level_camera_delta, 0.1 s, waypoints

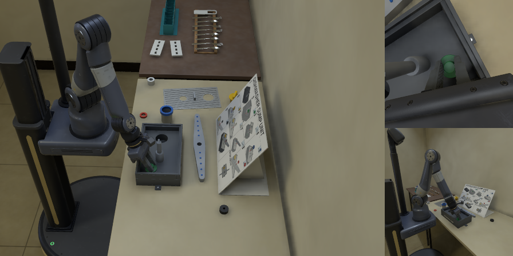R -130 1272 1127, 42 90 -11, -24 0 -97, 22. Base. Camera 1332, 1 69 73, 100 -2 0

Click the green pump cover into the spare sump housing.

R500500500501501499516 B500500500
